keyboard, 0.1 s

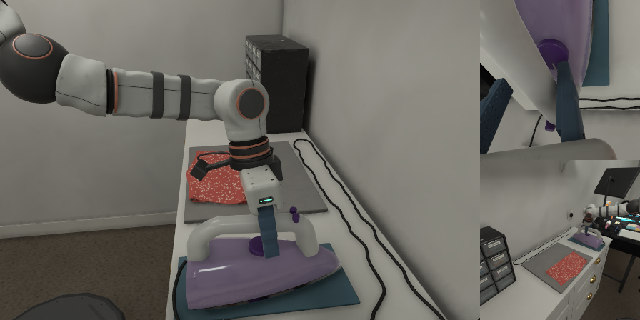R 33 342 391, 16 97 -19, -11 21 97, 62. Camera 459, -1 48 88, 100 1 0

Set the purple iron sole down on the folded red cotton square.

> x40
